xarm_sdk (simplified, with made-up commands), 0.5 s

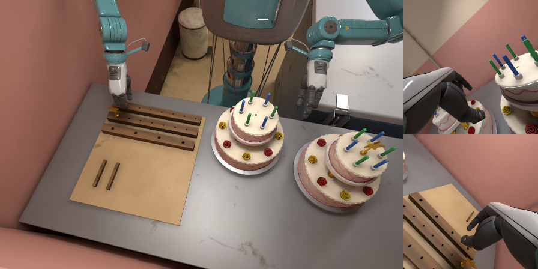R 548 -342 176, 1 1 -100, 99 11 1, 7, tips 15 31 124, 15 63 126, 7 43 74. L 494 209 234, 47 -3 -88, -88 -14 -46, 38, tips 15 -11 124, 15 -83 126, 6 -44 74. Base. Camera 948 3 842, -44 -10 -89, -22 98 0
right.set_servo_cartesian([548.3, -341.7, 175.9, 179.2, -0.7, 96.1])
right.set_gripper_position(61)
right.move_thumb(15.2, 31.2, 124.2)
right.move_index(15.2, 62.8, 125.6)
right.move_middle(6.6, 43.4, 74.2)
left.set_servo_cartesian([493.5, 208.9, 234.2, -152.4, -4.9, -83.8])
left.set_gripper_position(335)
left.move_thumb(15.0, -10.7, 124.4)
left.move_index(14.8, -83.2, 125.7)
left.move_middle(6.5, -43.8, 74.1)
base.move(0.0, 0.0, 0.0)

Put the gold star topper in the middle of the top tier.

right.set_servo_cartesian([542.7, -422.9, 136.2, 179.9, 0.0, 86.3])
right.move_thumb(15.0, 31.2, 124.2)
right.move_index(14.8, 62.7, 125.6)
right.move_middle(6.6, 43.3, 74.2)
left.set_servo_cartesian([493.6, 208.6, 234.3, -152.4, -4.9, -83.8])
left.set_gripper_position(336)
left.move_thumb(14.9, -10.4, 124.4)
left.move_index(15.3, -82.7, 125.7)
left.move_middle(6.5, -43.9, 73.6)
base.move(0.1, -0.1, 0.0)
